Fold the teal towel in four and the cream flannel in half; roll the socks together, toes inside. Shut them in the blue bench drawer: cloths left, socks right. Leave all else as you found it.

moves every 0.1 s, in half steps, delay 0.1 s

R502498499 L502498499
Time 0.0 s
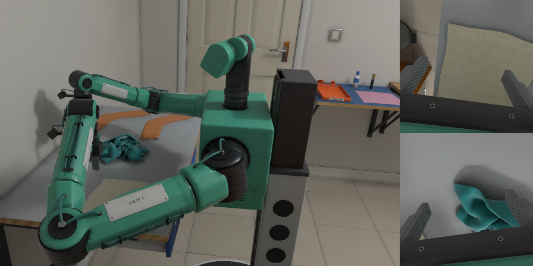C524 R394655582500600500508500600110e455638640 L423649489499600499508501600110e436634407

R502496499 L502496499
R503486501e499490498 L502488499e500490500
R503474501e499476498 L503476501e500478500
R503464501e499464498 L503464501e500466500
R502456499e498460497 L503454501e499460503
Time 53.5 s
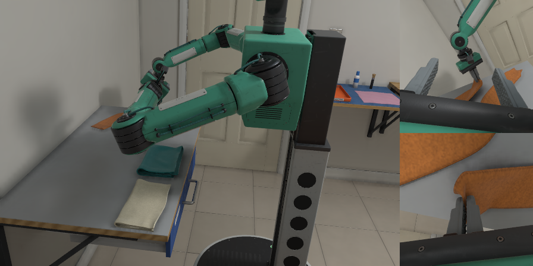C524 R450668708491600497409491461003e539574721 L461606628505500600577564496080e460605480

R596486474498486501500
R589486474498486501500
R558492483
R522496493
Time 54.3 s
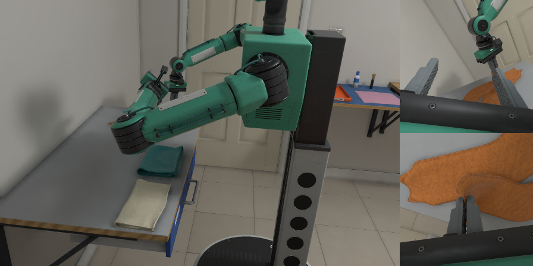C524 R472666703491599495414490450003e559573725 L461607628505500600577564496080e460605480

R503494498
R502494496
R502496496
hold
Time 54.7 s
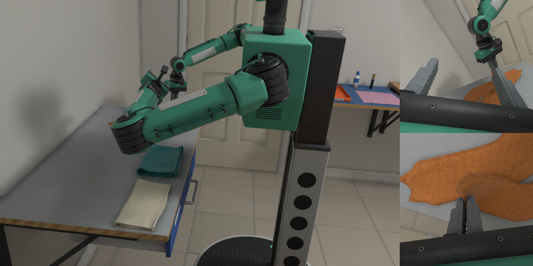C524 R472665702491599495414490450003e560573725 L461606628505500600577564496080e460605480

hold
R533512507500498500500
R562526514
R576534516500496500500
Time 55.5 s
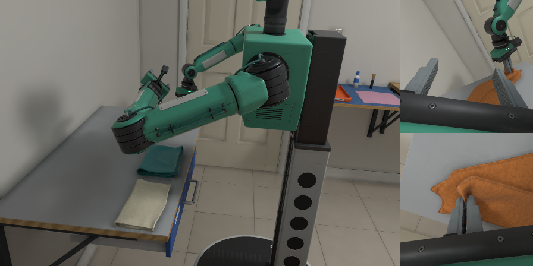C524 R488675706491599495415490448004e571574725 L462606628505500600577564496080e460605480

R511512505500500500520
R517504508
R519500507500500500516
R516500506
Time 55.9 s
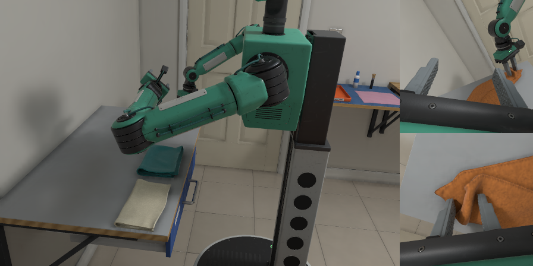C524 R490678707491599494415490448044e571574725 L461606628505500600577564496080e460605480

R513502505
R509506503
R506510501
hold
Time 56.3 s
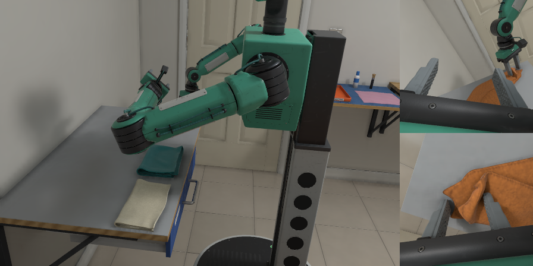C524 R492680708491599494415490448050e573574725 L461606628505500600577564496080e460605480

hold
hold
hold
R502502499
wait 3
R502504499
R501502497501500502489
R499502496
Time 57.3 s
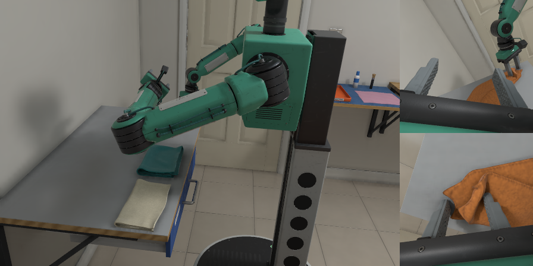C524 R492680709492600495415490448049e573574725 L461606628505500600577564496080e460605481

R496500493499500503489
R494500494498500504500
R494500494496500505490
R496500493494500509490
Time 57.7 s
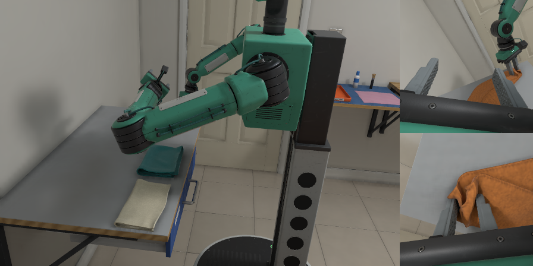C524 R491680708491599495415489449028e573574725 L461606628505500600577564496080e460605481

R497500495493500512491
R497500495493500512491
R496500493496500508491
hold
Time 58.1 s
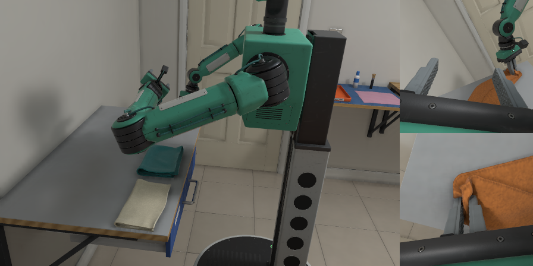C524 R490680707484598490416481449008e574574725 L462606628505500600577564496080e460605481

hold
R502500499
hold
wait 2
R497456492501506497500
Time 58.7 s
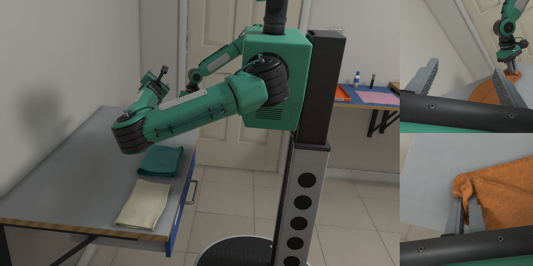C524 R490680707482598489416479449008e575574725 L461606628505500600577564496080e460605480

R494414484499514496500
R488394475500518493495
R485398464502518492500
R478406452502518492500
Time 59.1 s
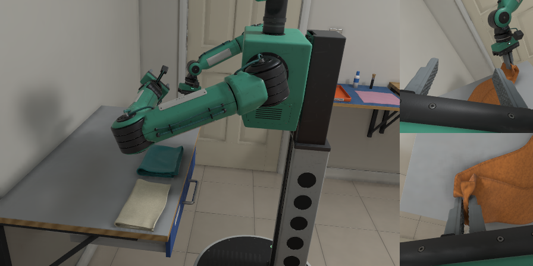C524 R488667704484598491412482456006e579573724 L461606628505500600577564496080e460605480

R471412442501518494500
R468420435501518494500
R468422430503518493500
R465424427502518492500
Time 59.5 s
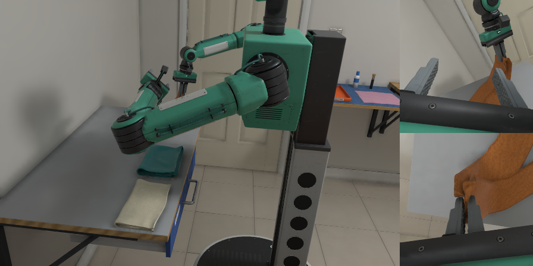C524 R482649693488599493406486468005e575572725 L461606628505500600577564496080e460605480

R464422425500518493500
R467422426501518494500e418484497 Le498498501
R468424427503518493500
R469422429503518493500
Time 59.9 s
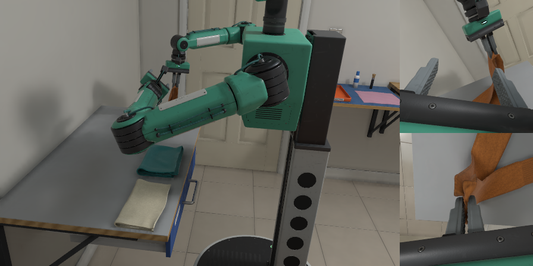C524 R474633678492600496402491480005e560571725 L461606628505500600577564496080e460605481

R471420428500518493500
R472418430501518494500
R473416431503518493500
R475416430503518493500e416458472
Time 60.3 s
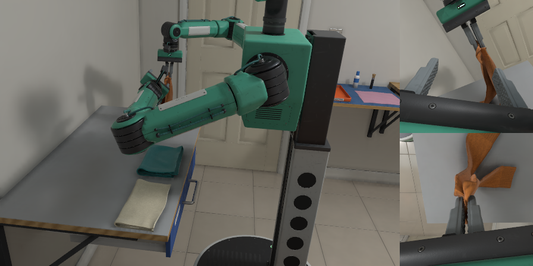C524 R468617664496600498400496493005e543565722 L461606628505500600577564496080e460605481

R477420434504516495500e420456467
R487448458503510498500e452472479
R496480483
R502498499497502499500
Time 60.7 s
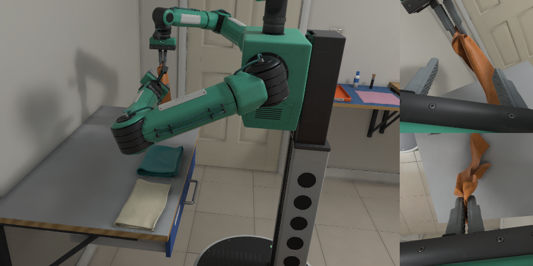C524 R463602652500600501400500504005e528558717 L461606628505500600577564496080e460605481

hold
hold
hold
hold
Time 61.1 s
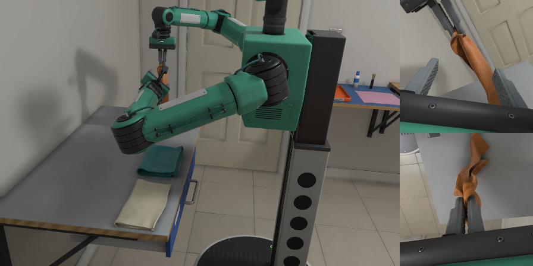C524 R463602652500600499400500504005e528558717 L461606629505500600577564496080e460605481

R502498496
R501500497
hold
R501498497
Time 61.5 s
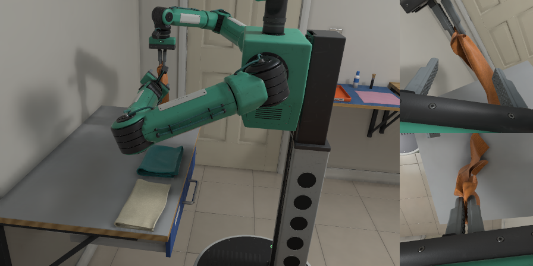C524 R462602652500600499400500504005e528558716 L461606628505500600577564496080e460605481

hold
hold
hold
R502498467
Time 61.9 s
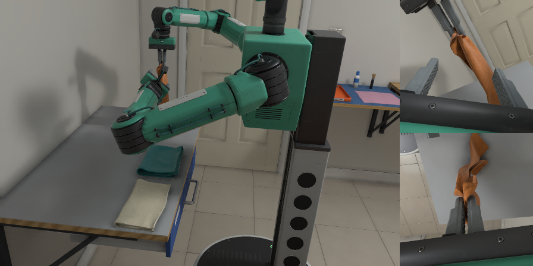C524 R462602652500600499400500504005e528558716 L461606628505500600577564496080e460605481

R501498437
R499498423
R500498428e448486470
R503498436e454486471
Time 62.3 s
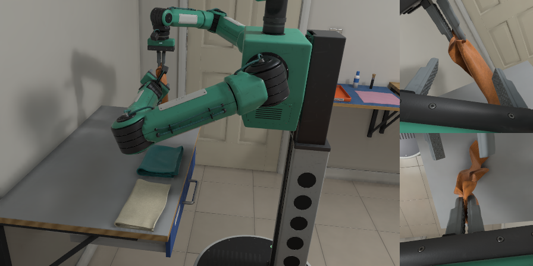C524 R462602642500600500400500504005e521556713 L461606628505500600577564496080e460605481

R504498445e461488474
R505498451
R504498456 L503498498500500500460
R503498469 L501498497500500500460
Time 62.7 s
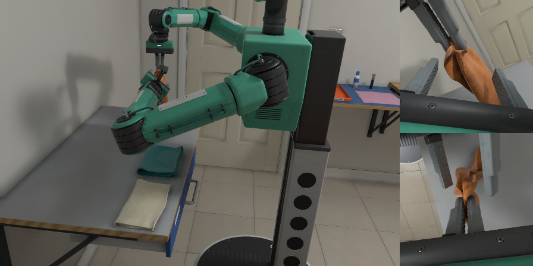C524 R462602631500600500400500504005e512554708 L461606628505500600577564496080e460605481

R502498482 L501498497500500500460
L502498499501500502460
L504498499501500502474
hold
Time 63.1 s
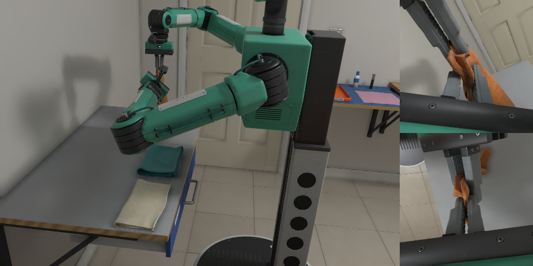C524 R462602626500600500400500504005e509553705 L461606628505500600577564496005e460605481

hold
hold
hold
hold
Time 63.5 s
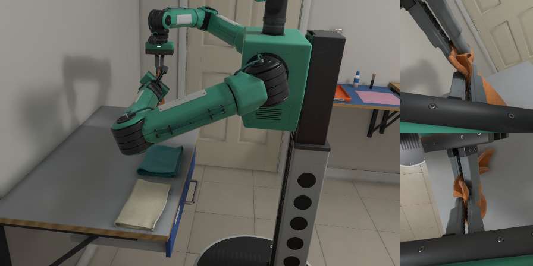C524 R462602626500600500400500504005e509553705 L461606628504500600577564497004e460605481

hold
hold
hold
hold
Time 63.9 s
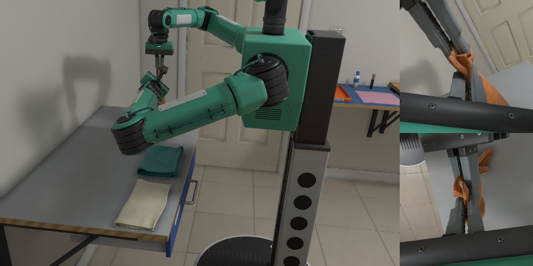C524 R462602626500600500400500504005e509553705 L461606628504500600577564497004e460605481

hold
hold
hold
hold
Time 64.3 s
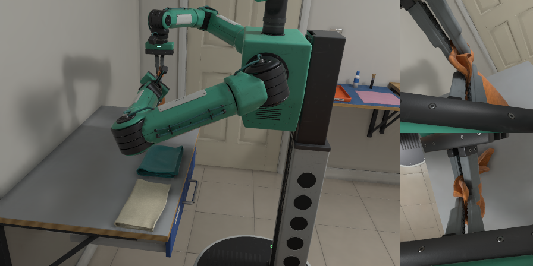C524 R462602626500600500400500504005e509553705 L461606628504500600577564497004e460605481

hold
hold
hold
hold
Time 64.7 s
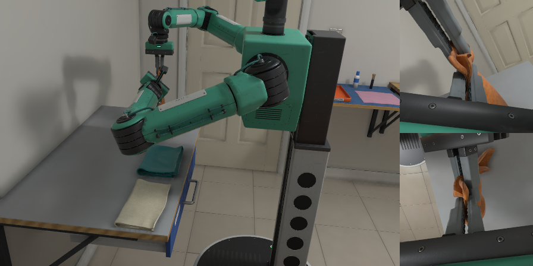C524 R462602626500600500400500504005e509553705 L461606628504500600577564497004e460605481

hold
hold
R502492499501500502511 L503500498500500500500
R504486499501500502528 L503500498500498500500
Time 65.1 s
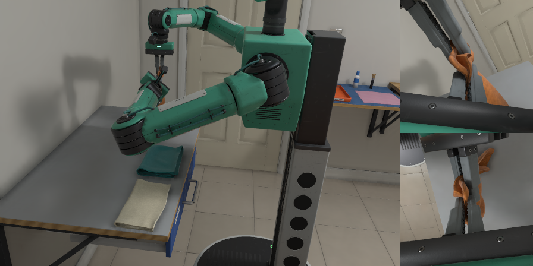C524 R462602626500600500400500504005e509553705 L461606628504500600577564497004e460605481

R504478502 L503500498
R503472508500500500527
R498464518
R496456527500500500519 L501498497500500493500
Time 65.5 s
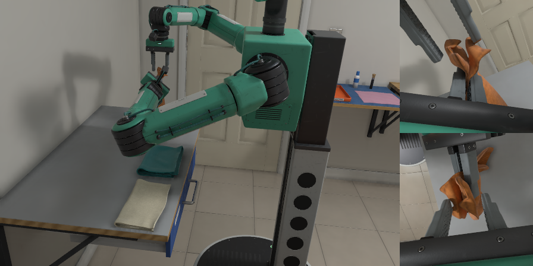C524 R462599627500600500400500504053e510552706 L461606628504500600577564497004e461606481

R495454528 L501498497499500455500
R497458524500500500514 L502498499497500413500
R500472514 L503498498495500392500
R500484507503500501514 L503498498496500390500
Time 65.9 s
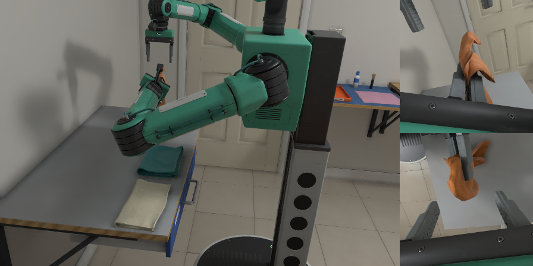C524 R461590633500600499400500504086e514550708 L461607628504500600593537497004e460606481

R501492504e502490499 L502498496496498387500
R502494503500500500500 L502498496496498387500
L503498498497500389500
L504498499497500389500
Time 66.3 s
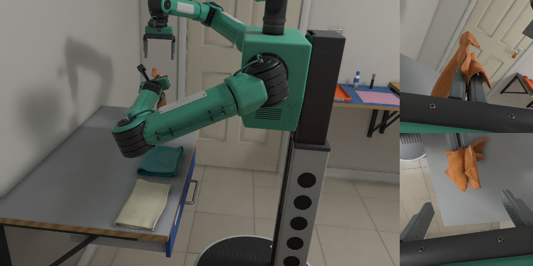C524 R461588635500600500400500504100e515549708 L461606628503501600591458497004e461607481

L504498499495500388500
L503498498496500390500
L503498498497498389500e514534503
L506496498496498387500e518544502
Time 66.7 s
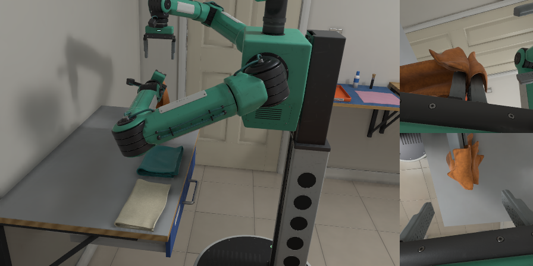C524 R461588635500600500400500504100e515549708 L461607628504501600532405499004e461607481

L508496497496500387500e509524503
L506494498496500390500e498496501
L506498498496498390500e504508502
L506496498495498388500e501504502
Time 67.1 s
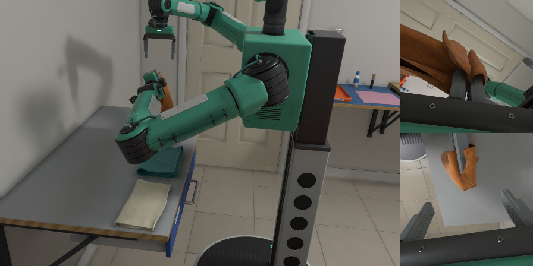C524 R461588635500600500400500504100e515549708 L461607628505501600453412503004e463612481

L506498498495498385500
L503496498496498387500e493484500
L506496498496498387500e488472501
L506496498496498390500e487468502
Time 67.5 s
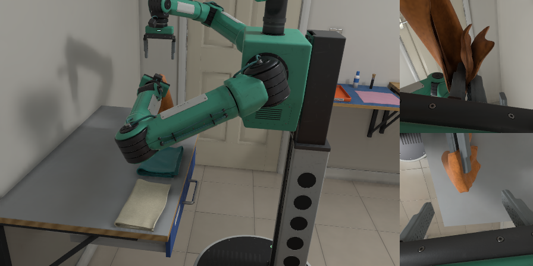C524 R461588635500600500400500504100e515549708 L461607628505500600404474505004e462611481

L506496498495500388500e491476501
L506496498496500387500
L506494498496498387500
L503498498496498387500
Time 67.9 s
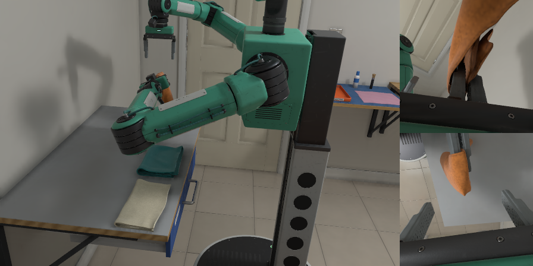C524 R461588635500600500400500504100e515549708 L461606628505500600414551504004e460605481

L503496498495500388500
L503498498496500387500
L503496498496500390500
L501498497496500390500
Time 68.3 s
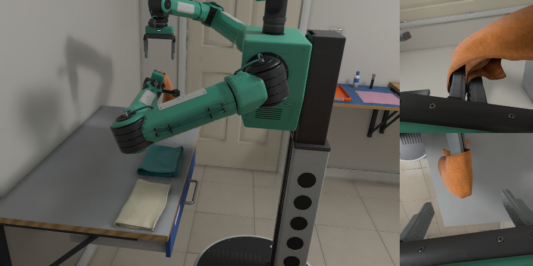C524 R461588635500600500400500504100e515549708 L461606628504500600480598501004e460605481

L501496497496500390500
L503498498495500388500
L503498498495500388500
L503498498495498388500
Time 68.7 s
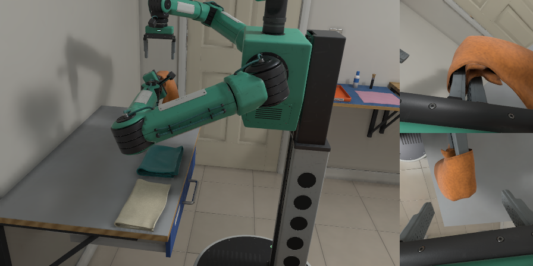C524 R461588635500600500400500504100e515549708 L461606628504500600557582498004e460605481

L501496497496498390500
L501496497496500390500
L501498497496500390500
L503498498497500389500
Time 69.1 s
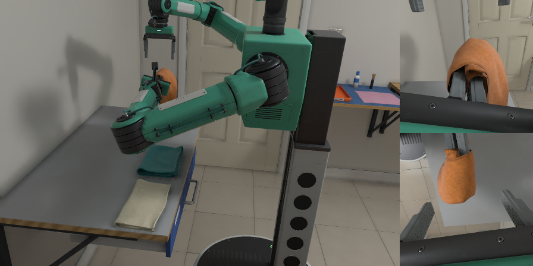C524 R461588635500600500400500504100e515549708 L461606628504501600599515496004e460605481

L503498498497500389500
L502498499495500388500
L501498497495500388500
L501498497496500387500
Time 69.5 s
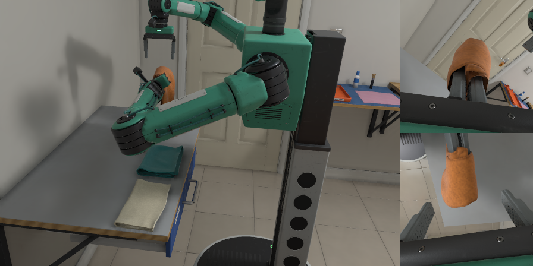C524 R461588635500600500400500504100e515549708 L461607628504501600579439497004e460605481

L502498496497500389500
L503496498496500390500
L503498498496500390500
L502498499495500388500
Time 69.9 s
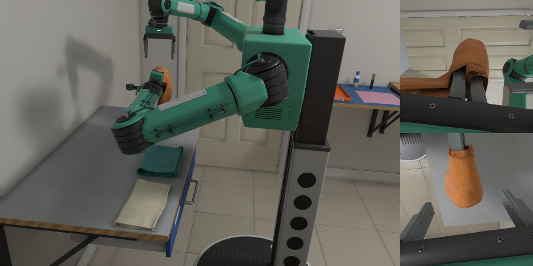C524 R461588635500600500400500504100e515549708 L461607628504501600510400500004e460605481

L501498497496500387500
L503496498496498387500
L503496498496498390500
L505498497497500391500e491476501
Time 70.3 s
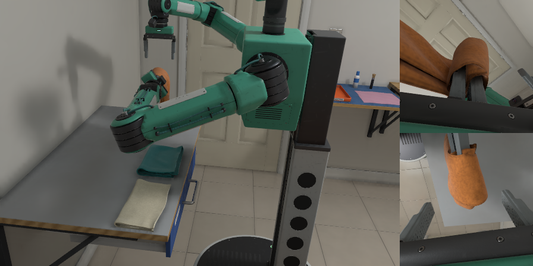C524 R461588635500600500400500504100e515549708 L461607628504501600434425503004e460605481

L502496499497500399500
L503496498497500406500e504506499
L504498499496500404500
L506498498497500396500
